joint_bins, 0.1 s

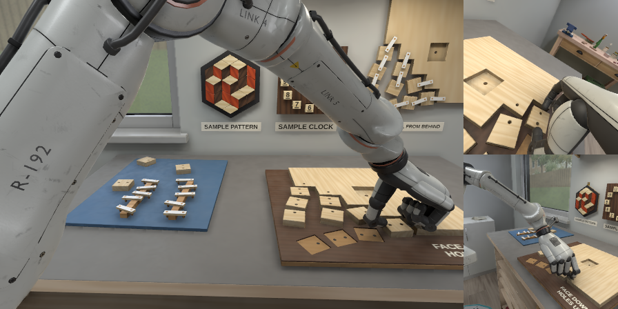R joints 71 31 90 -38 31 51, 273 -700 26, 15 -3 -99, -26 -97 -1, 28, tips 24 32 155, 24 100 156, 9 64 89, -14 61 79, -31 60 72. Torso joints 524. Base. Camera -145 -185 389, 90 -28 -32, -30 -95 -1

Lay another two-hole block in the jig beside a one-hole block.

128 125 128 131 130 123 58 128 128 128 128 129 129 128 128 128 128 128 128 128 128 128 128 128 128 128
